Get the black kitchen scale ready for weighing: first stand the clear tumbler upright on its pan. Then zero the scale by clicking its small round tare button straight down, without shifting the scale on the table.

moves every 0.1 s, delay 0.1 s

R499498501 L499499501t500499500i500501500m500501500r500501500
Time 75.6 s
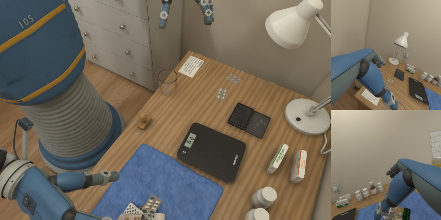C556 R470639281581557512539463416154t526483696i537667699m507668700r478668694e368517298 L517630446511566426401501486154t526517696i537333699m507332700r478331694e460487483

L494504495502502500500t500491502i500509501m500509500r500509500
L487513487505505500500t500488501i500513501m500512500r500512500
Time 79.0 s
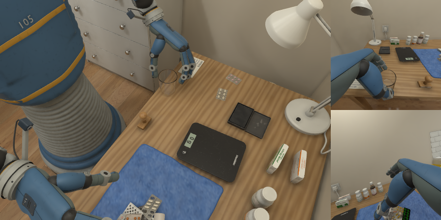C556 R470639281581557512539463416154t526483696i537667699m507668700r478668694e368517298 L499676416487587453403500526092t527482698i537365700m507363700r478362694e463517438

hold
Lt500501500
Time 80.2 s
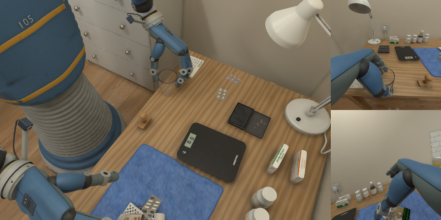C556 R470639281581557512539463416154t526483696i537667699m507668700r478668694e368517298 L499678414487588453403500526071t527474698i537378700m507378700r478380694e463520436

Lt500490499i500507499m500503499
Lt500485498i499509499m500504499
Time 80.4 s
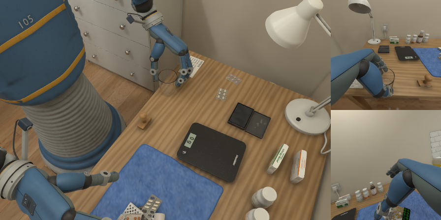C556 R470639281581557512539463416154t526483696i537667699m507668700r478668694e368517298 L499678414487588453403500526070t527474698i537378699m507378700r478382694e463520436

Lm500504499
L500492501t501484498i500511499m500507499r500503500
L500480501t501485498
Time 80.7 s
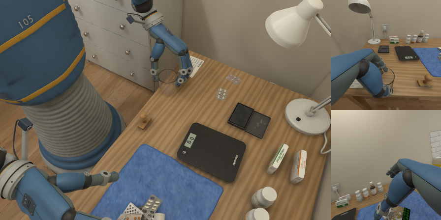C556 R470639281581557512539463416154t526483696i537667699m507668700r478668694e367517298 L499678415487588453403500526068t526473698i537378700m507378700r478383694e463520436

L504467494500499500500r500503500e488467517
L510457484500498500500e483455524
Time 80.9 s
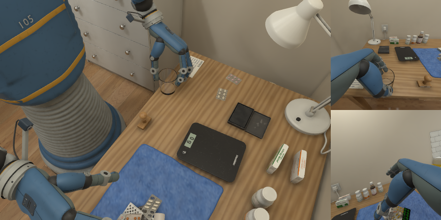C556 R470639281581557512539463416154t526483696i537667699m507668700r478668694e367517298 L499675414487587453403500526068t526473698i537379700m507378700r478384694e463519436

L517459470500495500500e477461514
L526470456500492500500e479475504
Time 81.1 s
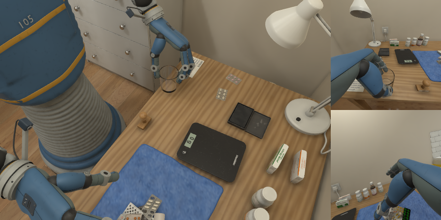C556 R470639281581557512539463416154t526483696i537667699m507668700r478668694e367517298 L502667410488588453403500523068t526473698i537379700m507379700r478385694e458508441

L531484446500489499500e484491493
L534493440499486499500e491502489
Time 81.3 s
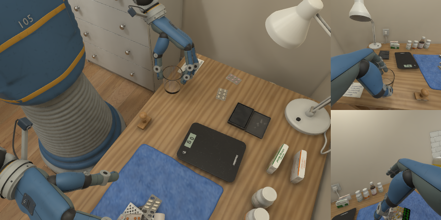C556 R470639281581557512539463416154t526483696i537667699m507668700r478668694e368517298 L507664402491588453402499518068t526473698i537379700m507379700r478385694e454505440

L534496439499484499500e494509485
L533497439499482499500e493514480
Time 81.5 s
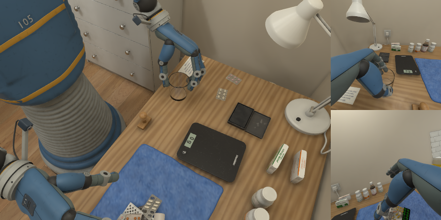C556 R470639281581557512539463416154t526483696i537667699m507668700r478668694e368517298 L513664392495588452400499510068t526473698i537379700m507379700r478385694e453505439

L532497439499482499500e490518472
L532498439499482499500e485524464
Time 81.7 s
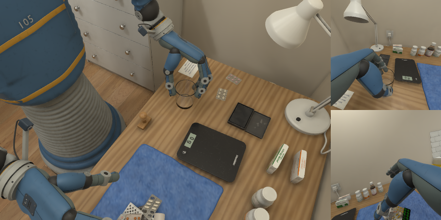C556 R470639281581557512539463416154t526483696i537667699m507668700r478668694e368517298 L519664382500588452400499499068t526473698i537379700m507379700r478385694e451507436

L531498440499483498500e481528459
L529499444499484498500e477532456
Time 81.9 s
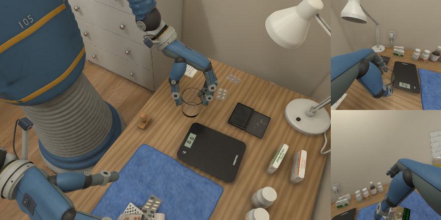C556 R470639281581557512539463416154t526483696i537667699m507668700r478668694e368517298 L524664372504588453401499489068t526473698i537379700m507379700r478385694e448510430

L527499447499486498500e475535456
L524498452499488498500e483534464
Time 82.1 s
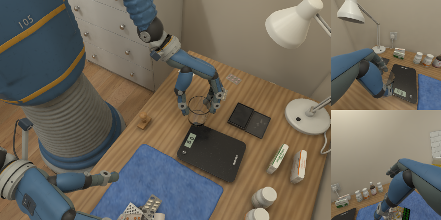C556 R470639281581557512539463416154t526483696i537667699m507668700r478668694e368517298 L529664363508588453402499481068t526473698i537379700m507379700r478385694e444514423

L522498456499490498500e495532475
L521498460499492498500e506531483
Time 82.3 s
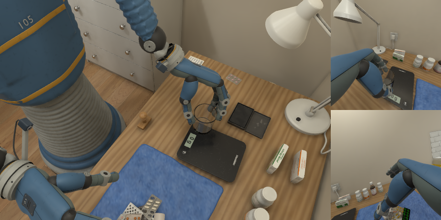C556 R470639281581557512539463416154t526483696i537667699m507668700r478668694e368517298 L533664355511588454403499475068t526473698i537379700m507379700r478385694e441518419

R500498502 L522501460499493498500e519533492
L524504459e534536501
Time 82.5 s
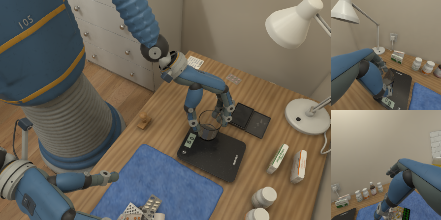C556 R470639281581557512539463416154t526483696i537667699m507668700r478668694e368517298 L536664348514588454404500471068t526473698i537379700m507379700r478385694e443522417

L521511465500497499500t502484498e543540507
L517518475e543540510
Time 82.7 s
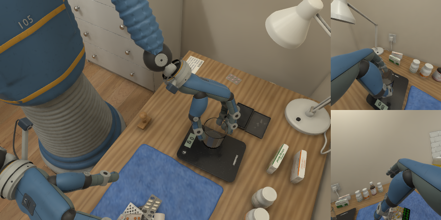C556 R470639281581557512539463416154t526483696i537667699m507668700r478668694e368517299 L539665343515588454405500469068t526473698i537379700m507379700r478386694e445524417

L511517488e533534507
Le521524504
